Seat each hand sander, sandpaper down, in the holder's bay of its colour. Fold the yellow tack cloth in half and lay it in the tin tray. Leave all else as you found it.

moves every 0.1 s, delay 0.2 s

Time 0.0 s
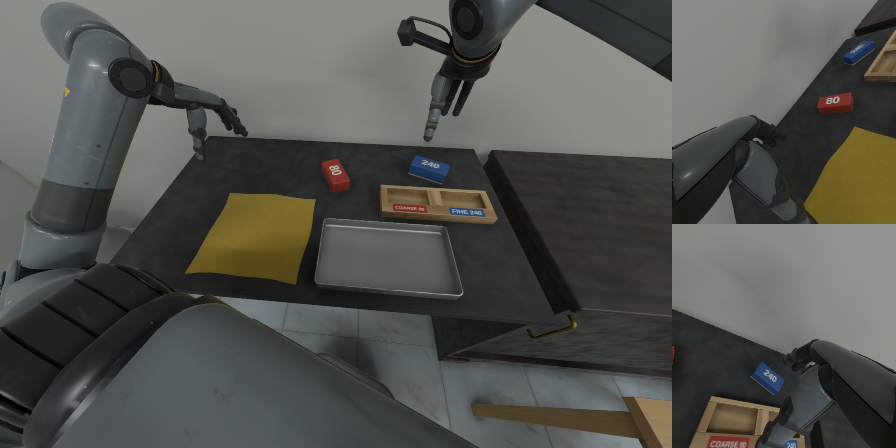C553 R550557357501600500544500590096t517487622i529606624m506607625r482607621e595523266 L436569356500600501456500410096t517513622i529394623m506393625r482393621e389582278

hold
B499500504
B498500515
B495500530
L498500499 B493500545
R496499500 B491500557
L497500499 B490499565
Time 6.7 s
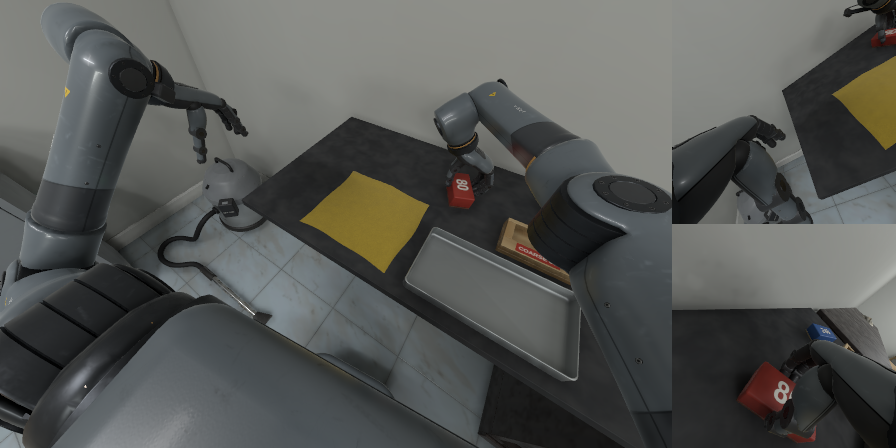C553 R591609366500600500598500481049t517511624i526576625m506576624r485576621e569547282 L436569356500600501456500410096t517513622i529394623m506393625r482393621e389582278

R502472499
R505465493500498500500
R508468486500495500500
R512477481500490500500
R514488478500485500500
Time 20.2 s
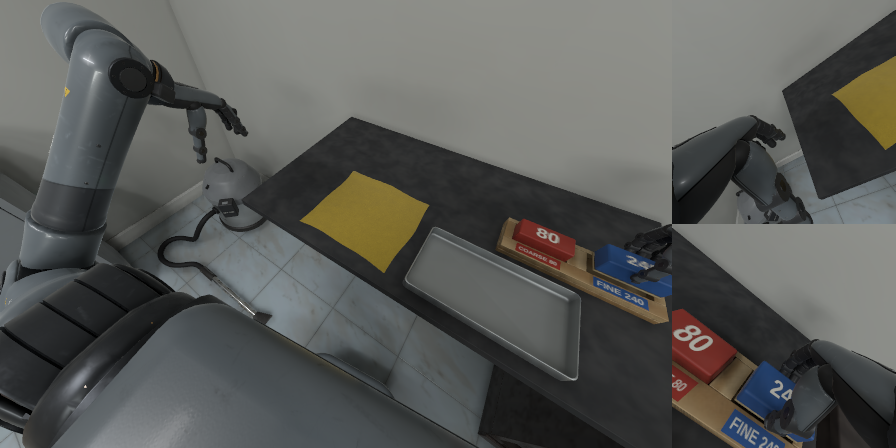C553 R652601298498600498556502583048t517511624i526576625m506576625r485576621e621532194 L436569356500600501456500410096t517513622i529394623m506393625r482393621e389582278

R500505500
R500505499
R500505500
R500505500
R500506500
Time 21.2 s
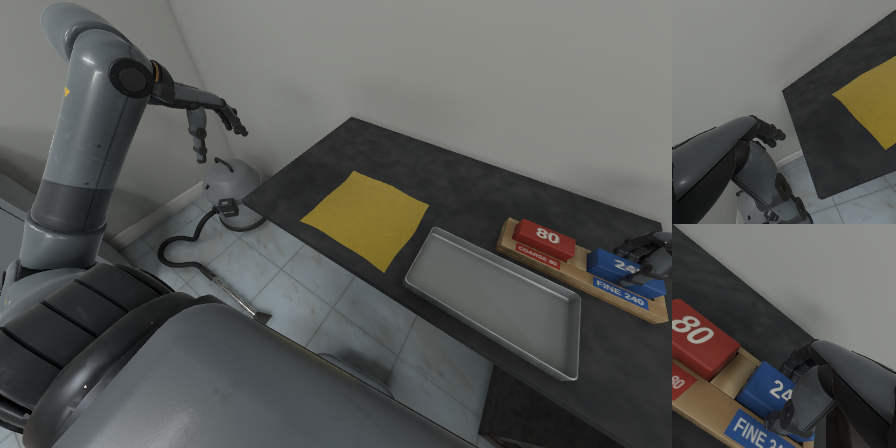C553 R652606298499600500557501582048t517511624i526576625m506576624r485576621e622533195 L436569356500600501456500410096t517513622i529394623m506393625r482393621e390582278

hold
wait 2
R500500500
Rt502521497i499489498m500494499r500497500
R500501500t500501500i500500501m500499500r500499500
Rt500499500i500501500m500501500r500501500
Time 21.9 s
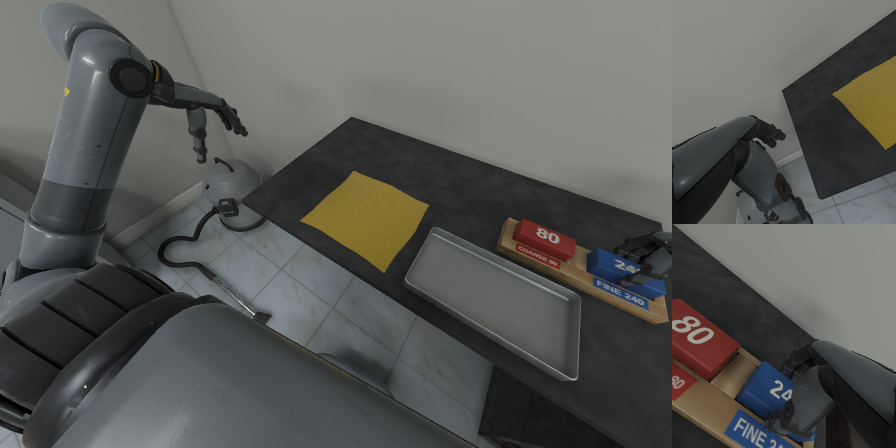C553 R652606298498600500557501582049t517510624i526576625m506576625r485576621e622533195 L436569356500600501456500410096t517513622i529394623m506393625r482393621e389582278

Rt500499500i500502500m500502500r500502500
Rt500499500i500502500m500503500r500503500
Rt500499500i500503500m500503500r500503500
Rt500495500i501508500m500508500r499509500
Rt500492500i501513500m500513500r499513500
R500499500i501512500m500512500r499513500
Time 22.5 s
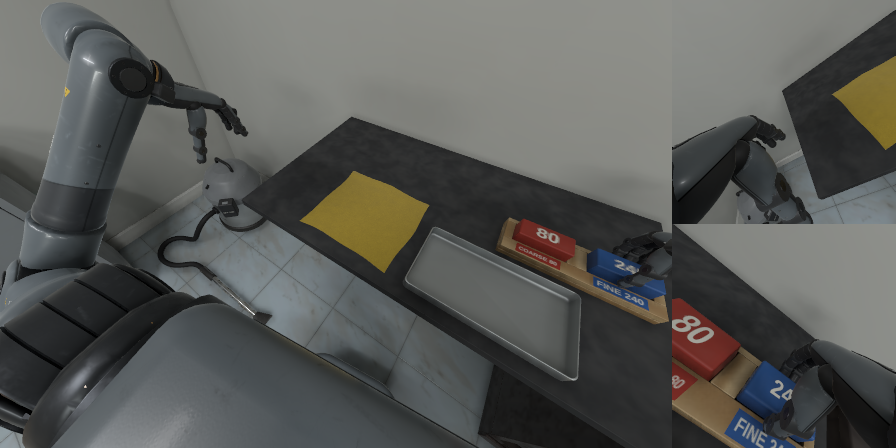C553 R652606298498600500557501582058t517506624i527581625m506581625r484580621e622533195 L436569356500600501456500410096t517513622i529394623m506393625r482393621e389582278

R500492500t500496500
R500482500t500499500
R500474500t500501500
R500471500
R500473500
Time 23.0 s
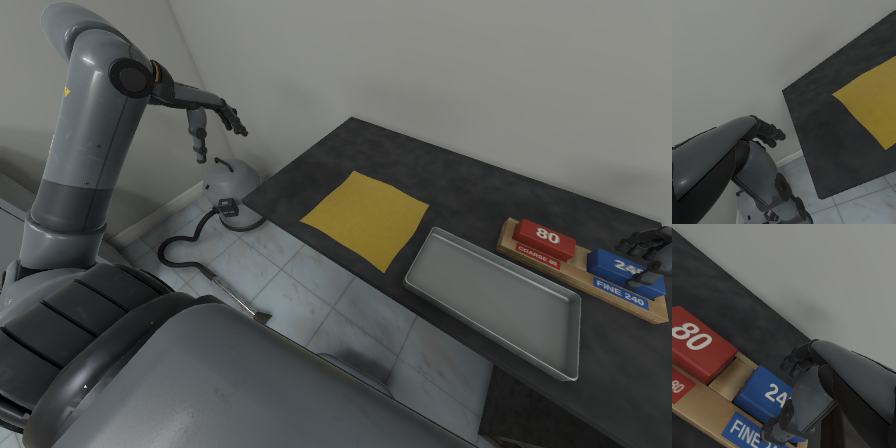C553 R652598298498600500557501582076t517500624i528592625m506592625r483593621e621531194 L436569356500600501456500410096t517513622i529394623m506393625r482393621e389582278

R499480500
R500489500
hold
R500499500
hold
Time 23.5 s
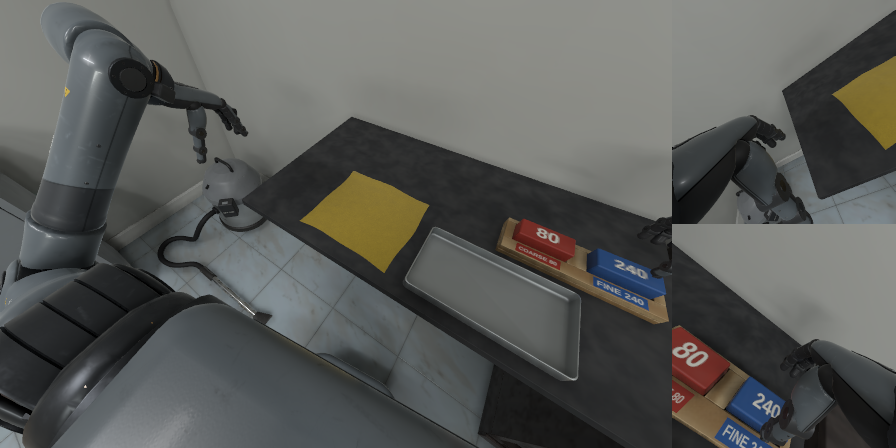C553 R652591298498600500557501582076t517500624i528592625m506593625r483593621e620530193 L436569356500600501456500410096t517513622i529394623m506393625r482393621e389582278

hold
B496500509
B487500525
R499499500 L498499498 B478499544
B474499554
R497497499 B476499550
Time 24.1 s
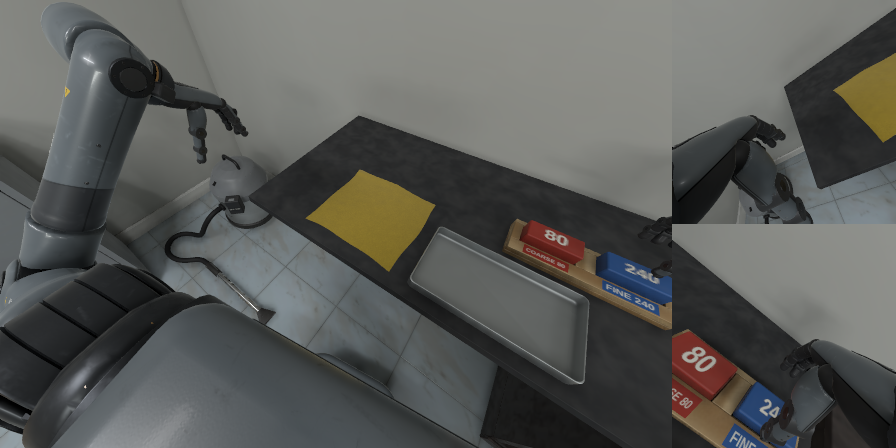C553 R652591298498600499557502582076t517500624i528592625m506593625r483593621e620530192 L435569355499600500456500410096t517513622i529394623m506393625r482393621e389582277

B482499534
R503503501 B492500514
R504503500 L504501502
hold
L501500501
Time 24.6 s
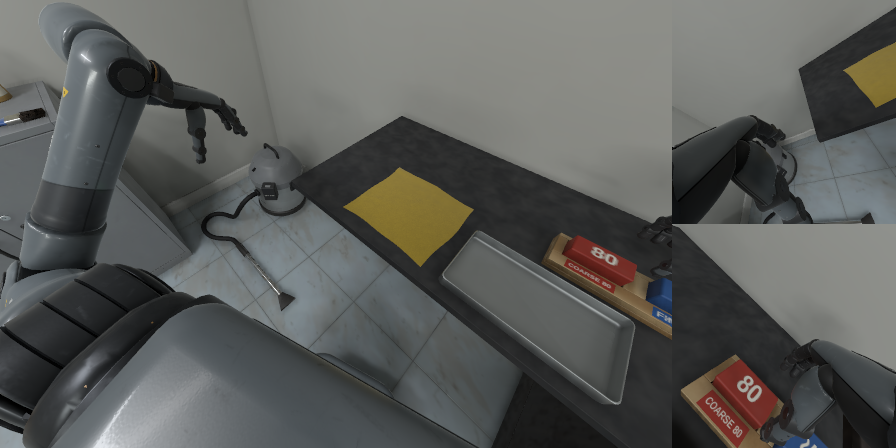C553 R652591298499600500557501582076t517500624i528592625m506593625r483593621e621530193 L435569356500600501456501410096t517513622i529394623m506393625r482393621e390582278

hold
hold
hold
hold
R487501505500501500500t500502500r500496500 L515504502500501500500t500495501i499505501m500506500r501506500
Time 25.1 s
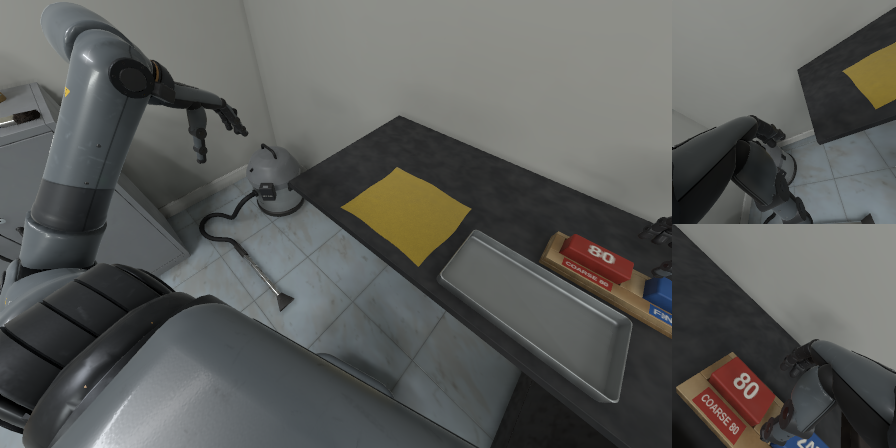C553 R652591298498600500557501582076t517500624i528592625m506593625r483593621e620530193 L436569356500600501456500410096t517513622i529394623m506393625r482393621e390582278

R473501510500502500500t500509501i500496501m500497500 L530509504500503500500t500489502i499511501m500511500r501511500
R463501515500502500500t500502500i500499500m500498500r500499500 L541512506500504500500i499511501m500512500r501512500
R457502518499502500500t500506500i500497500m500498500r500499500 L548514506500505500500t500488500i499511500m500512500r501512500
R455502519499503500500t501519499i499490500m500494500r500499500 L551515507500505500500t500495500i500502500m500501500r500505500
R454502519499503500500t500499500i500499500m500498500 L552515507500505500500t500483501i499508501m500503500r500504500
